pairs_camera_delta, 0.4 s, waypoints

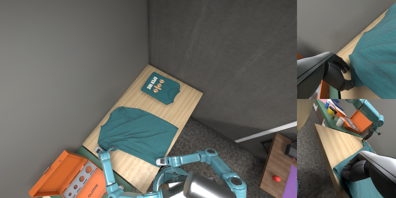R 98 543 1250, 1 42 91, -100 -6 4, 0, tips 14 47 123, 22 50 125, 4 46 125. L -406 456 1291, 2 42 91, 89 41 -21, 34, tips 15 -22 125, 21 -72 126, 4 -71 125. Base. Camera 1385, -2 -42 -91

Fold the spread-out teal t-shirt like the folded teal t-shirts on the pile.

R: thumb thumb_x=+7 thumb_y=+36 thumb_z=-23 index index_x=-4 index_y=-27 index_z=-16 middle middle_x=+2 middle_y=-13 middle_z=-8 | L: position x=+5 y=+4 z=+11 rotation rx=+0.0 ry=+0.9 rz=+2.0 grip=-1 thumb thumb_x=+0 thumb_y=+0 thumb_z=+0 index index_x=+0 index_y=+0 index_z=+0 middle middle_x=+0 middle_y=+0 middle_z=+0 | base forward=+0 left=+0 turn_left=+0.0
